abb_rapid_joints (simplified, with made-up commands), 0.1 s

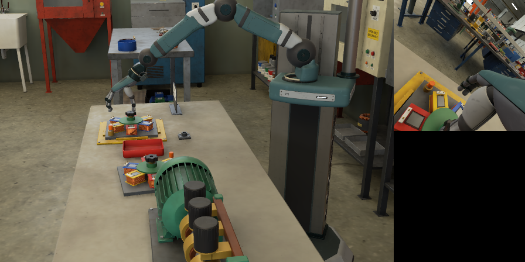R joints 70 54 74 15 0, 322 -664 111, 0 0 -100, 35 -94 0, 80, tips 15 -1 124, 21 94 125, 4 94 125. Torso joints 635. Base. Camera 1955 343 681, -87 -36 -33, -38 92 -1
MoveAbsJ [69.7,54.1,73.8,14.9,0.0], v10, fine, tool0;
g_MoveTo 80.3;
Set_thumb [14.9,-1.1,124.4];
Set_index [21.3,94.0,125.2];
Set_middle [3.6,94.4,125.1];
Set_torso [634.8];
Set_base [0.0,0.0,0.0];

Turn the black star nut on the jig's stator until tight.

MoveAbsJ [69.5,55.0,74.7,13.3,0.2], v100, fine, tool0;
g_MoveTo 80.7;
Set_thumb [14.6,-1.7,124.2];
Set_index [21.3,93.9,125.1];
Set_middle [3.7,94.6,125.1];
Set_base [0.1,0.0,0.0];
